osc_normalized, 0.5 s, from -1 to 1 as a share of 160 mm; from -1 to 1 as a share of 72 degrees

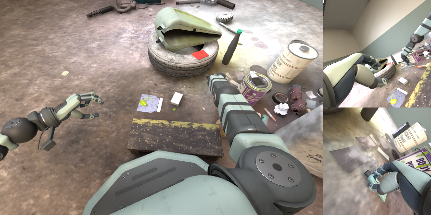R 523 -603 13, 0 0 -100, 9 -100 0, 18, tips 13 23 104, 20 53 105, 5 54 105, -8 34 53. L 441 83 327, 1 -73 -68, -49 59 -64, 36, tips 13 -15 105, 20 -64 105, 5 -64 105, -9 -34 56. Camera 118 -26 737, 50 -20 -84, -37 -93 0

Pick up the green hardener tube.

[0.080, 0.282, 0.359, 0.066, -0.065, 0.157, 0.98, 0.002, 0.039, -0.015, -0.002, -0.026, -0.010, 0.004, -0.025, -0.009, 0.000, 0.000, -0.018, 0.002, 0.001, -0.002, 0.003, -0.143, -0.127, 0.10, 0.000, 0.000, 0.000, 0.000, 0.000, 0.000, 0.000, 0.000, 0.000, 0.000, 0.000, 0.000]
